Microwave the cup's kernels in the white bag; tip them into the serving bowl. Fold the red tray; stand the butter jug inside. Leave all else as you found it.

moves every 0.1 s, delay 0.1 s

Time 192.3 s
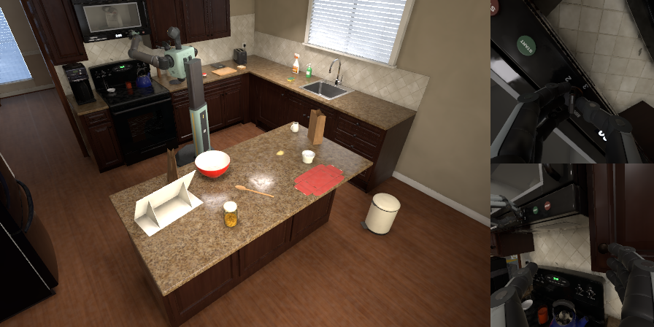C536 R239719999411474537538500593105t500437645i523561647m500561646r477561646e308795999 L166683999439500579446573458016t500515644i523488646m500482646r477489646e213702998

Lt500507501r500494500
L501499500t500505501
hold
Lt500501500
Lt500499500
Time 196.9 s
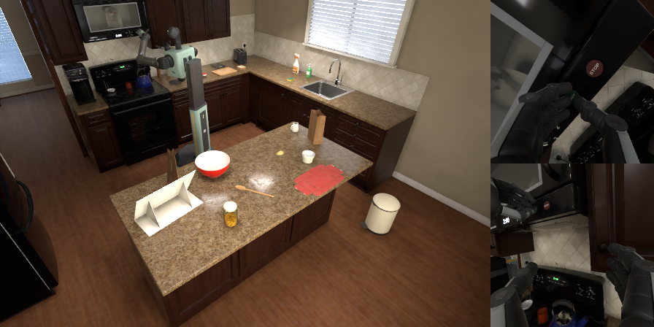C536 R239719999411474537538500593105t500437645i523561647m500561646r477561646e308795999 L186684999440500580540587530003t500511645i523491646m500490646r477490647e222723999

L498498503
hold
L501499498m500500501
hold
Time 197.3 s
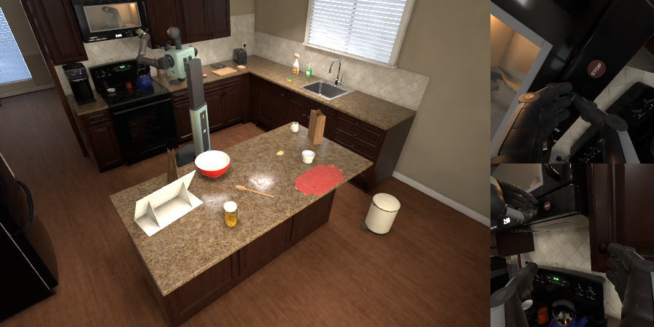C536 R239719999411474537538500593105t500437645i523561647m500561646r477561646e308795999 L185683999440500580540587530003t500512645i523491646m500491646r477490647e223722999

hold
hold
Lm500499501
hold
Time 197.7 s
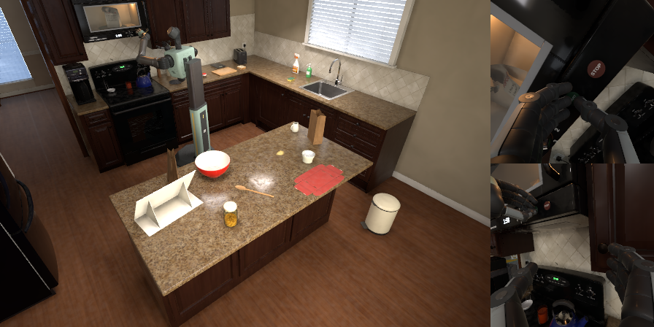C536 R239719999411474537538500593105t500437645i523561647m500561646r477561646e308795999 L185683999440500580540587530003t500511645i523491646m500491646r477490647e223723999

L503499496
L515499480
L525499465
L519499471501499500500
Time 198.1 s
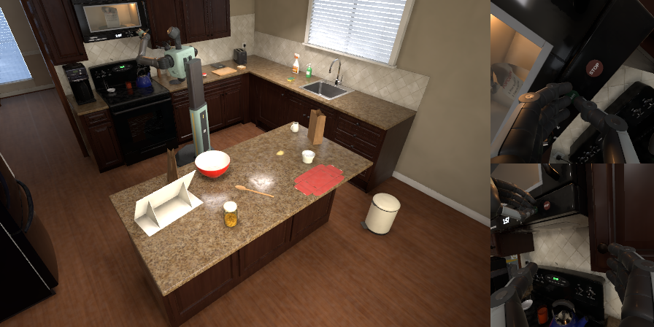C536 R239720999411474537538500593105t500437645i523561647m500561646r477561646e308795999 L187683999440500580540587530003t500511645i523491646m500491647r477490647e221725999

L508498487
L503499498500500500500m500500499
hold
hold
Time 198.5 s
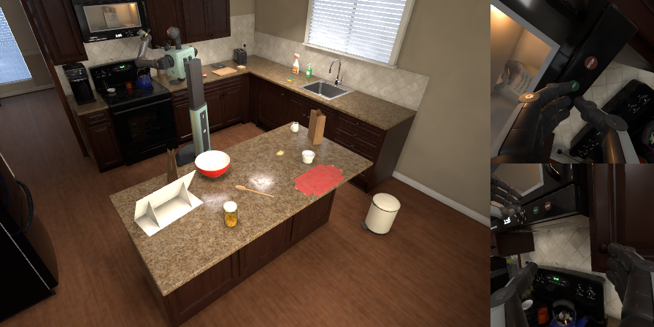C536 R239719999411474537538500593105t500437645i523561647m500561646r477561646e308795999 L192683999439499579540586531003t500511645i523491646m500491647r477490647e219729999

B499500498
B494500489
B486500477
B478499464
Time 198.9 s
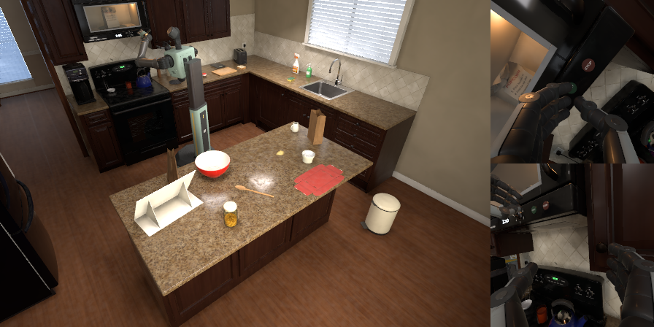C536 R241720999411474538539500592105t500437645i523561647m500561646r477561646e310795999 L194684999440500580540586530003t500511645i523491646m500491646r477490647e220729999

B472499453
B466500443
B462500435
B459500429
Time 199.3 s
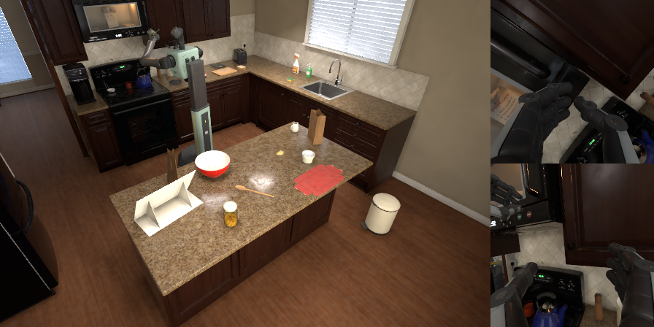C536 R273719999417474550551500586105t500437645i523561647m500561646r477561646e331795999 L223683999452500588544587524003t500511645i523491646m500491646r477490647e232729999

B457501426
B456501425
B457501426
B459501430
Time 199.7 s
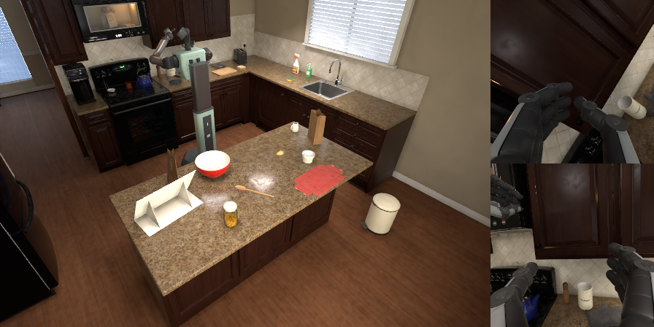C536 R325720999430474567569500572105t500437645i523561647m500561646r477561646e362795999 L273684999473500596548587514003t500511645i523491646m500491646r477490647e253729999

B462500435
B467500443
B473500453
B479500463
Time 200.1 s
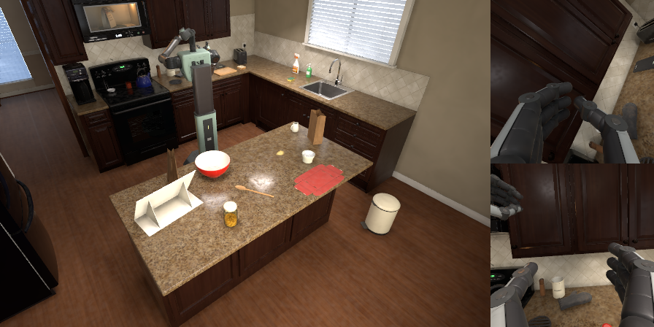C536 R371719999445473579582500557105t500437645i523561647m500561646r477561646e387795999 L318683999492499600550587504003t500511645i523491646m500491646r477490647e274729999

B486500477
B494500489
B499499496
B501498495
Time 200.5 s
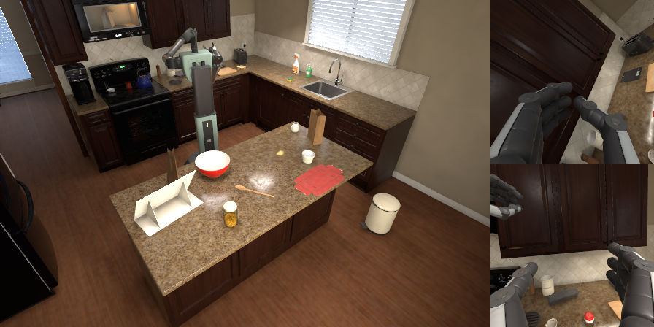C536 R388719999451474583586500551105t500437645i523561647m500561646r477561646e396795999 L336683999500499600550587500003t500511645i523491646m500491646r477490647e282729999

B501496491
B501494486
B501493482
B501491477
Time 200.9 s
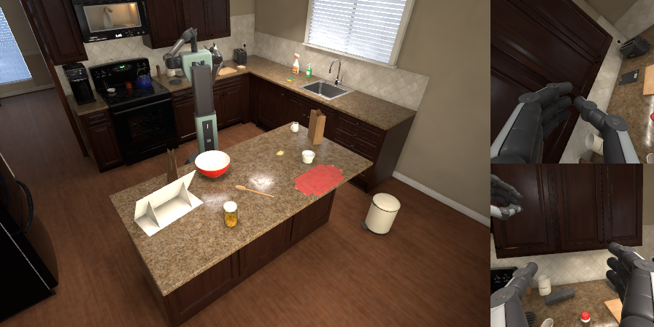C536 R393719999454474585588500548105t500437645i523561647m500561646r477561646e400795999 L340684999503500600550586499003t500511645i523491646m500491646r477490647e285729999

B501490473
B502488469
B502487464
B502485460
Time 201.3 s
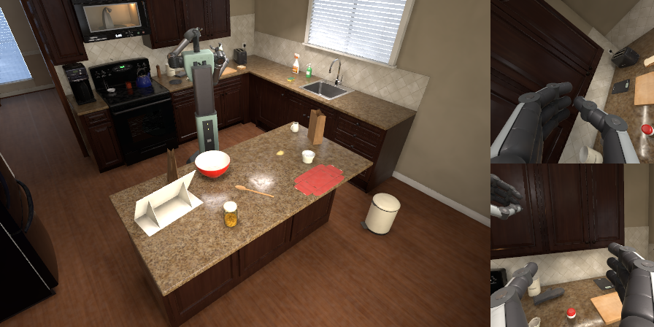C536 R411719999461474588591500541105t500437645i523561647m500561646r477561646e410795999 L360683999511500599550586495003t500511645i523491646m500491646r477490647e295729999

B502484456
B502482453
B502481450
B503480446
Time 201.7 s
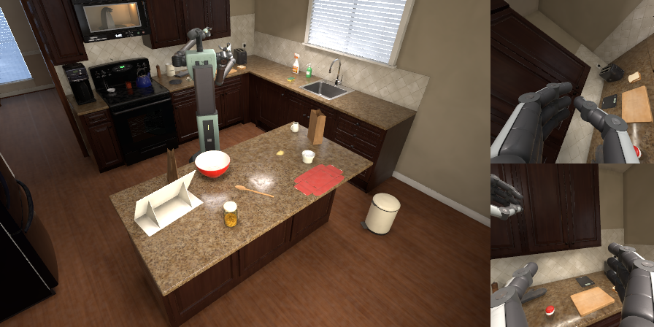C536 R436719999471474592595500530105t500437645i523561647m500561646r477561646e425795999 L387684999522500598549586489003t500511645i523491646m500491646r477490647e313729999

B503479442
B503477439
B503476436
B503475434
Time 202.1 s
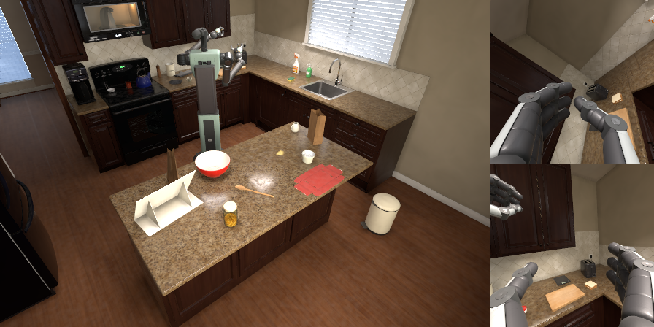C536 R478719999489474596599500511105t500437645i523561647m500561646r477561646e446795999 L434684999540500591546586480003t500511645i523491646m500491646r477490647e339729999

B503474430
B503472427
B502472425
B502471423
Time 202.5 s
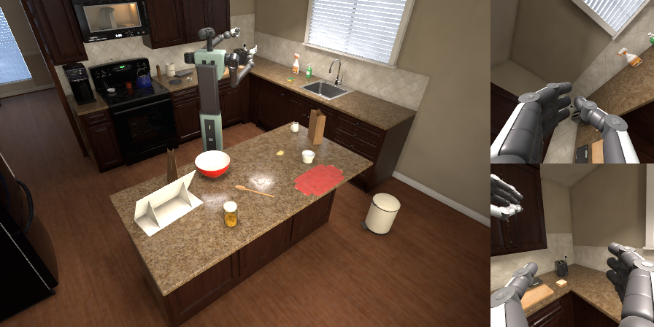C536 R521719999510474596600500490105t500437645i523561647m500561646r477561646e469795999 L484684999559500581541586471003t500511645i523491646m500491646r477490647e374729999

B503471422
B504469419
L499499499 B503469418
B503468416
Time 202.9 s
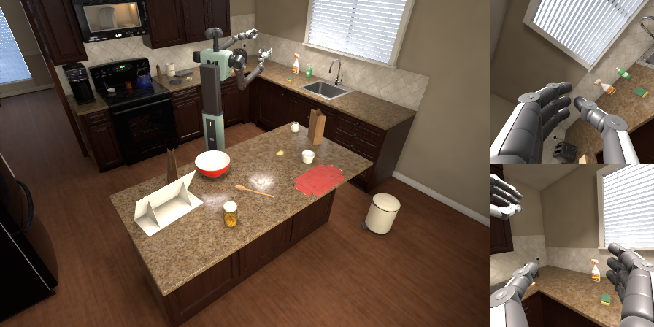C536 R563719999532474591594500467105t500437645i523561647m500561646r477561646e491795999 L536683999576500565533586462003t500511645i523491646m500491646r477490647e414729999

B503469415
B503468414
B503467413
B503468415
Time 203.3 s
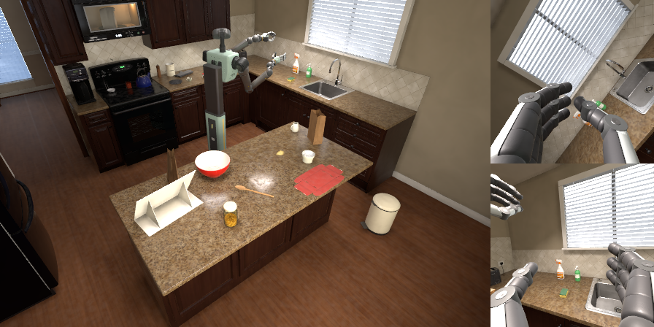C536 R599719999555474580583500444105t500437645i523561647m500561646r477561646e510795994 L584684999590500543522586455003t500511645i523491646m500491646r477490647e458729999

B503468413
B503468414
B503467413
B503467414
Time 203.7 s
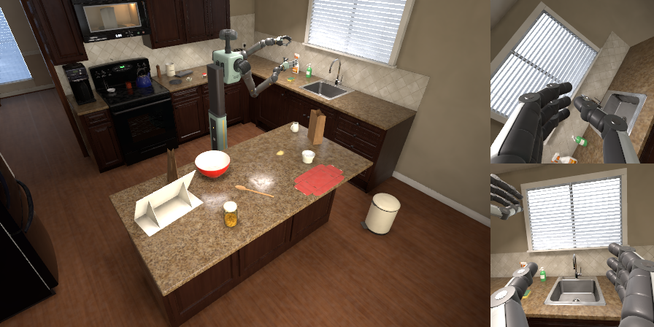C536 R621720993573474563565500424105t500437645i523561647m500561646r477561646e522795965 L621684999598500518509586451003t500511645i523491646m500491646r477490647e499729999

B503468414
B503469415
B503469417
B503469419
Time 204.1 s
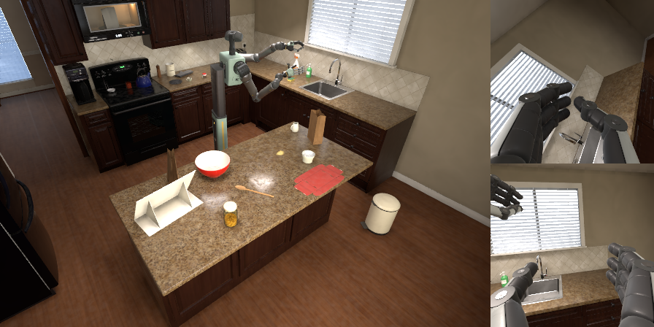C536 R629720935587474541543500410105t500437645i523561647m500561646r477561646e526795934 L643684986600500491496587450003t500511645i523491646m500491646r477490647e533729999

B503470421
B503470421
B503471423
B503473426
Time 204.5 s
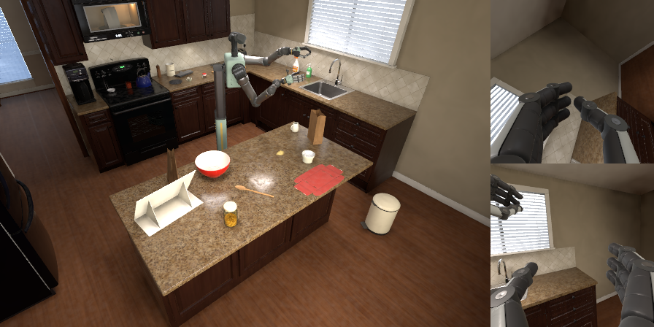C536 R623719881595474519520500402105t500437645i523561647m500561646r477561646e523795905 L648684927595500467484586452003t500511645i523491646m500491646r477490647e557729999

B503474429
B503474431
B502475433
B502476436
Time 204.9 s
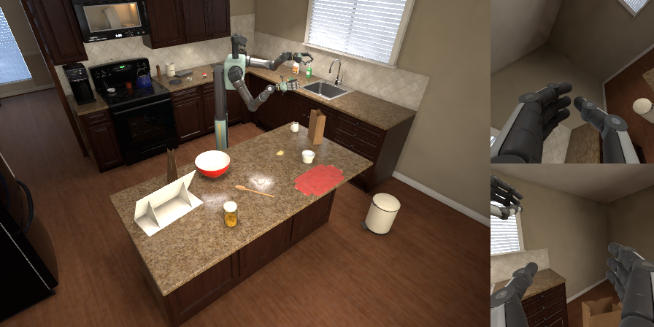C536 R606719835596474498498500400105t500437645i523561647m500561646r477561646e514795881 L641683875585500448474586457003t500511645i523491646m500491646r477490647e571729980

B503477440
B503479444
B502480446
B502481450
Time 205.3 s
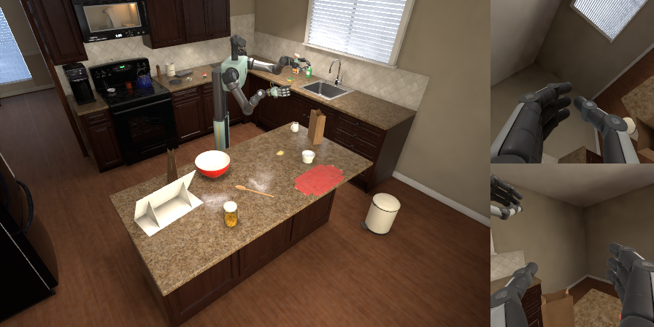C536 R584720799594474480479500402105t500437645i523561647m500561646r477561646e502795862 L625684832574500433466587463003t500511645i523491646m500491646r477490647e577729949

B503483454
B502485458
B502486461
B502487466
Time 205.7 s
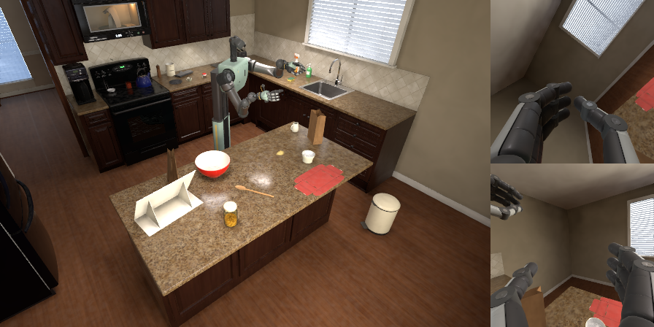C536 R563719776591474467465500406105t500437645i523561647m500561646r477561646e491795849 L609683802563500423461587468003t500511645i523491646m500491646r477490647e577729925

B502488470
B501490474
B501492479
B501494483
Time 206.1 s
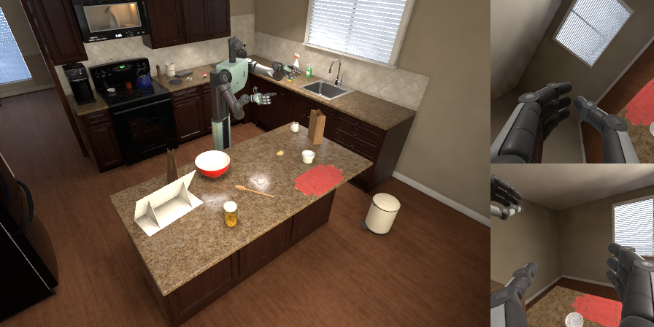C536 R547720762587474458457500410105t500437645i523561647m500561646r477561646e482795841 L595684783556500417459587472003t500511645i523491646m500491646r477490647e575729908

B501496487
B501497491
hold
hold
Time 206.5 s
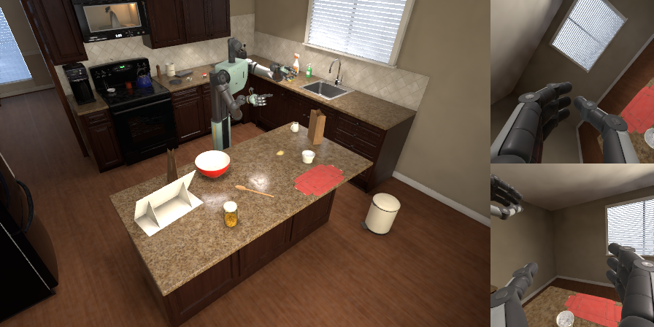C536 R540719756585474455453500412105t500437645i523561647m500561646r477561646e478795839 L589683776552500415457587473003t500511645i523491646m500491646r477490647e574729901

hold
hold
hold
hold
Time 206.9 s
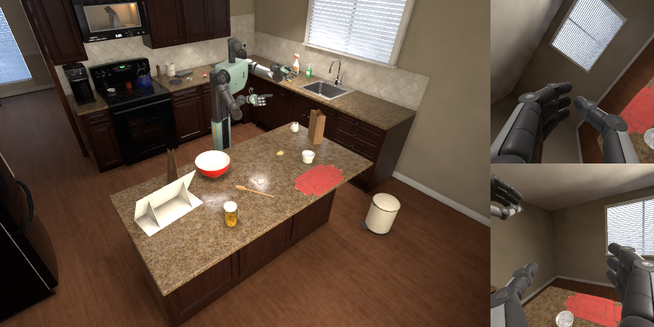C536 R540719756585474455453500412105t500437645i523561647m500561646r477561646e478795838 L589683776552500415457586473003t500511645i523491646m500491646r477490647e574729901

hold
R509513523501498503500e488508516
R519527544502496506500e468519528
R522533554502496508500e460520532
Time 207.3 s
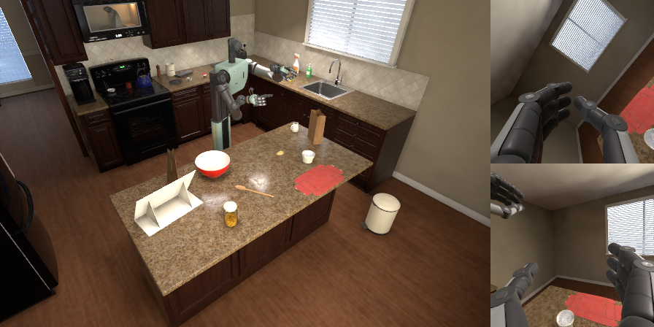C536 R541722759586476455454500411105t500438645i523561647m500561646r477561646e476796841 L589684775552500415457587474003t500511645i523491646m500491646r477490647e574728901

R523533554502495508500e460515529
R523533553502495507500e463511527
R523533551502495507500e467507525
R523534551502495508500e472505523
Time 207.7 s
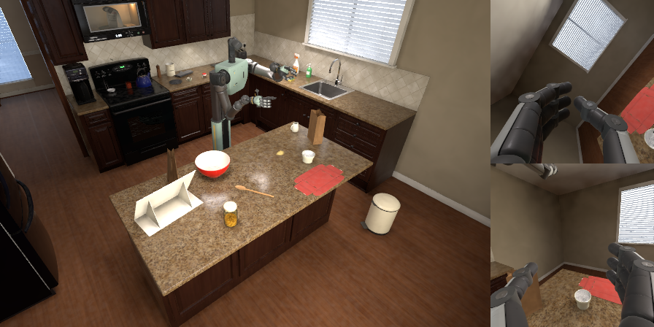C536 R551735779591486460459499409105t500438645i523561647m500561646r477561646e459803854 L589683776552499415457586473003t500511645i523491646m500491646r477490647e574729901

R523533551502495508500e475502519
R523533552502495507500e479501516
R523533552502495507500e483500512
R523533552502495507500e487500508
